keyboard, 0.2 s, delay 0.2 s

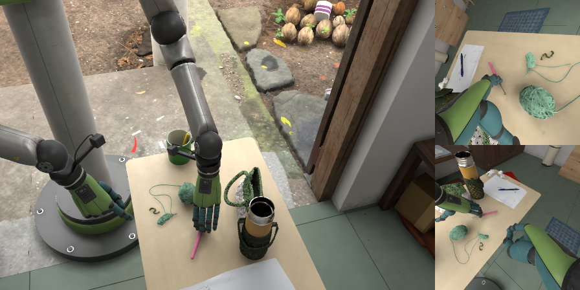R -238 852 572, 18 86 48, 55 32 -77, 0, tips 33 78 94, 29 110 121, 6 40 64, -10 38 59, -22 37 55. L 3 974 653, 17 94 31, 18 -34 92, 96, tips 15 36 106, 22 -128 108, 4 -130 109, -12 -131 104, -31 -125 83. Camera 1002, 3 74 67, 100 -4 0

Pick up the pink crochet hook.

L> a2 w5 e7 index 0 -1 -1
